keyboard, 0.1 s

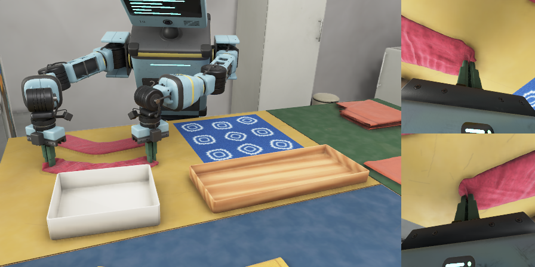R -469 532 977, 0 100 -1, 94 0 -35, 3. L -150 532 1017, 1 100 -1, 81 0 59, 3. Base. Camera 546, 1 40 92, 100 -2 0

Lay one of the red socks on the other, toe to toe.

R> a1 r6 w1 x3 L> r6 w1
